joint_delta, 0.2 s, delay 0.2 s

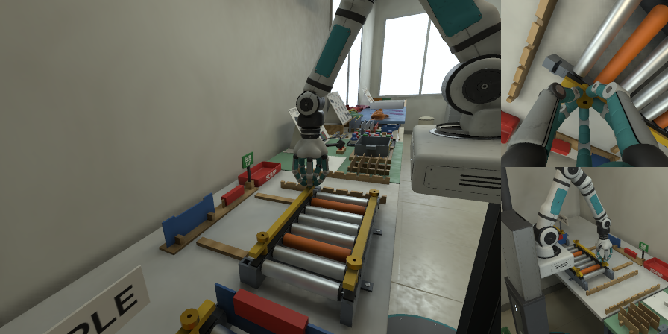R joints 0 20 134 0 26 -71, 435 -1 104, 1 0 -100, 33 94 0, 21, tips 0 -17 146, 18 -7 146, 11 15 146, -12 15 147, -17 -5 147. Torso joints 717. Base. Camera 191 740 421, 51 -80 -31, -85 -51 -8

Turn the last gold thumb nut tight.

R500501497501506999485t500512494i484507490m489486490r511486490l518505490 B500500500
